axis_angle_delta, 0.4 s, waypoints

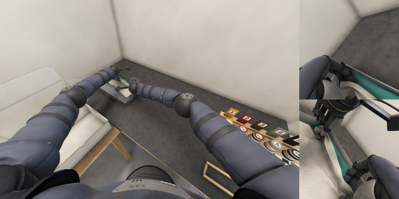R 694 184 893, 33 8 -94, 91 24 34, 25, tips 15 27 125, 24 67 125, 6 67 125, -10 40 66, -22 40 59. L 797 340 894, 18 10 -98, -85 -48 -21, 26, tips 15 -26 124, 23 -67 125, 6 -67 125, -10 -41 66, -22 -39 59. Base. Head 5 50. Camera 127 7 1436, 64 6 -77, 9 -100 0

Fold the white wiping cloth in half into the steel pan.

right position: 0.2 -0.1 0.8; gripper: 3.1; thumb: 0.0 -0.3 0.0; index: 0.0 0.2 0.0; middle: 0.0 0.3 0.0; ring: 0.0 0.0 0.0; little: 0.0 0.0 -0.1
left position: 0.2 -0.2 0.8; gripper: 3.1; thumb: 0.0 0.3 0.0; index: 0.0 -0.3 0.0; middle: 0.0 -0.3 0.0; ring: 0.0 0.0 -0.1; little: 0.0 0.0 0.0
base: 0.0 0.0 0.0
head: 0.1 0.0
